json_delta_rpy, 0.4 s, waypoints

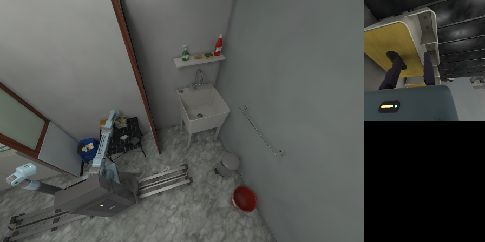R 739 -277 560, 5 0 -100, -98 21 -5, 47. Base. Camera -623 -508 2057, 53 -28 -80, -46 -89 0

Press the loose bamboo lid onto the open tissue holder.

{"arm": {"position": {"x": 2.4, "y": 0.1, "z": -4.0}, "grip": 0.48}, "base": {"forward": 0.1, "left": 0.5, "turn_left": 0.0}}
